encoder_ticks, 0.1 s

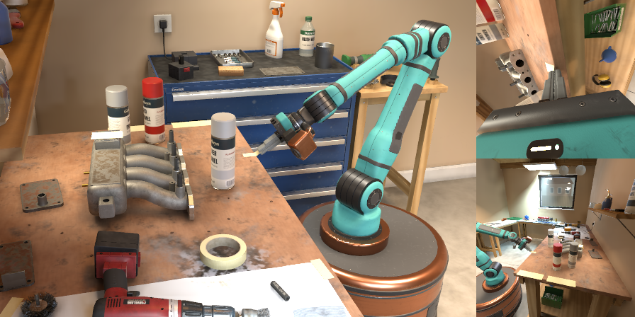R joints -28 -32 142 -47 25 -32, 466 136 894, 81 8 -57, -57 -6 -82, 0. Base. Camera 819 1645 1614, -16 -88 -44, -99 17 2
1733,1680,3666,1508,2327,1680,0,0,0,2048

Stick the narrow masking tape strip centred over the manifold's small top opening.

1735,1680,3653,1532,2335,1652,0,0,0,2048
